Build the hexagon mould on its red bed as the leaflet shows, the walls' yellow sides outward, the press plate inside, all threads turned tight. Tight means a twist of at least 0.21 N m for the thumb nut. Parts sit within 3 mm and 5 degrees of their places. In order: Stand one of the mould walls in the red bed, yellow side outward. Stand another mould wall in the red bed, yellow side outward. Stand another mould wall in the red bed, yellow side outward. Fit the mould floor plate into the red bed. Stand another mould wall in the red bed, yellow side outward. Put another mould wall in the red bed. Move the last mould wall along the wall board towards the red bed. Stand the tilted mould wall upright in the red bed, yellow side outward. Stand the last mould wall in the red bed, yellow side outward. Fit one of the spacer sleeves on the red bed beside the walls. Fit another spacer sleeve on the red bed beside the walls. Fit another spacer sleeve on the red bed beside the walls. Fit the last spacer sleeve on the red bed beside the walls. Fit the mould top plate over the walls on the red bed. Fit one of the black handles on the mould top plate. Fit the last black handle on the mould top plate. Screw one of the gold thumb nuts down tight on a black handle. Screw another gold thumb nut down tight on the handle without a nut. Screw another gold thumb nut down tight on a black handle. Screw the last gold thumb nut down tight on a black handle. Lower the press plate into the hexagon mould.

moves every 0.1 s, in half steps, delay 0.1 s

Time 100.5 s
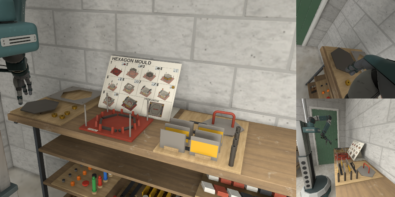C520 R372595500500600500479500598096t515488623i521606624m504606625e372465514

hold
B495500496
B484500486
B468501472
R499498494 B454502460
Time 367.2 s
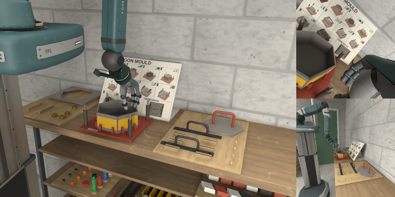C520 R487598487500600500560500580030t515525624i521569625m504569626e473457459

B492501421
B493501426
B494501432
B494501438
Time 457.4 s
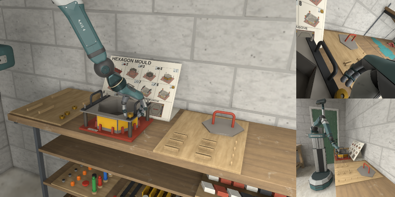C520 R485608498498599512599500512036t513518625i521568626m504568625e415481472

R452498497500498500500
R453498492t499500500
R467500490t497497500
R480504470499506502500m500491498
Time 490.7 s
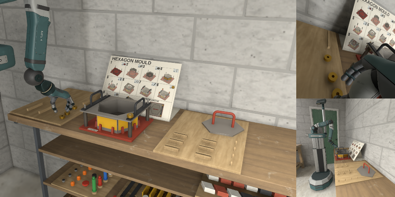C520 R396625536486597522583500556036t515521625i521572626m504572625e389488514

R498526499
R498522499
R500520500
R501518498
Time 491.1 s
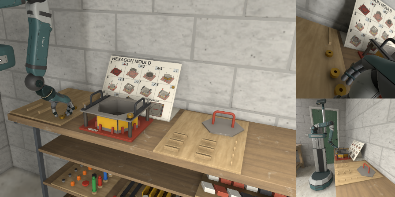C520 R396630536486597521583500556036t515521625i521572626m504572625e389494516

R500512500
hold
hold
R498502499t500505500i500494500m500496501
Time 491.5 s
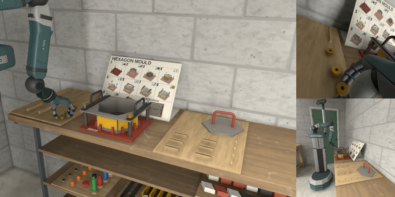C520 R397632536486597522583499556036t515521625i521572626m504572625e390495516

hold
Rt500505500i500494500
Rt500505500i500494500m500495500
Rt500505500i500494500m500495500
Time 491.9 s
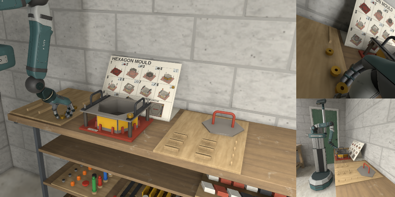C520 R397632536486597522583499556026t515527625i521566626m504569625e390495516

Rt500500499i500499500m500495500
Rm500495500
Rm500495500
Rm500495500
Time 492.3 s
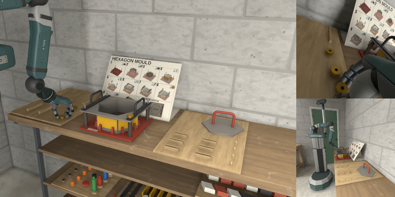C520 R397632536486597522583499556023t515526624i521565626m504563625e390495516

Ri500497499m500501500
Rt500505500i500495499m500500499
Rt501509498i500493498m500499499
R498500499t501511497i500493498m500498499
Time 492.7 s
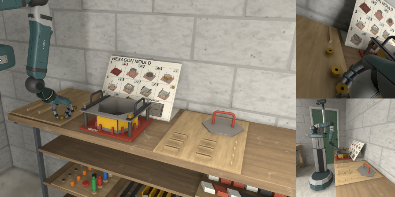C520 R397632536486597522583499556021t515527624i521563625m504563624e390495516

R498488499t501510498
R498472499t501508499m500498500
R500456500t501506499i499495499
R500442500
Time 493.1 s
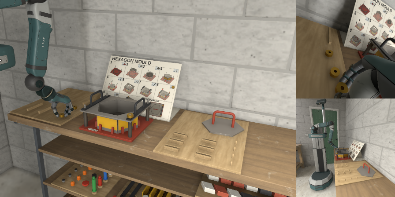C520 R396627536486597521583500556021t515527624i522563625m504562625e389490515

R499424502
R500410500i500494498
R503398500
R506398495499502502500t501508498i500493498
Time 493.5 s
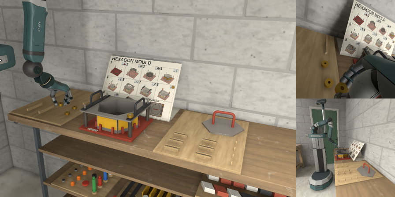C520 R397610536486597522583499556021t515527624i521563625m504562625e385472509

R518406489497504500500t501510498
R534422481497506498500i499493498
R556444469494508495500m500498499
R573464460492510494500t501506499i499495499m500499500
